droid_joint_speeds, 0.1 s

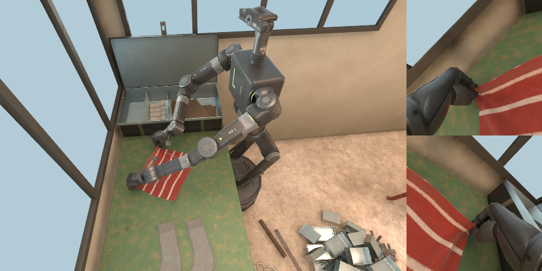R joints 58 8 -91 71 15 -80 102, 546 -24 833, 13 -4 -99, 90 -41 14, 0, tips 16 42 124, 22 51 126, 6 48 126, -13 47 122, -28 49 109. L joints 62 13 -65 18 96 -30 -42, 693 209 832, 12 -7 -99, -90 40 -14, 0, tips 14 -48 122, 23 -53 127, 3 -48 126, -12 -47 122, -27 -49 110. Torso joints 393. Base. Camera 470 848 1933, -15 -62 -77, -97 24 0

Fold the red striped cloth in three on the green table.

[0.00, 0.00, 0.00, 0.00, 0.00, 0.00, 0.00, 1.00, -0.025, -0.190, 0.095, 0.012, 0.160, 0.057, 0.002, 0.140, 0.035, -0.005, 0.085, 0.010, -0.015, 0.095, 0.015, 0.00, 0.00, 0.00, 0.00, 0.00, 0.00, 0.00, 1.00, -0.024, 0.199, 0.094, 0.018, -0.163, 0.063, -0.009, -0.140, 0.036, -0.010, -0.120, 0.015, -0.020, -0.090, 0.015, 0.000, 0.000, 0.000, 0.00]
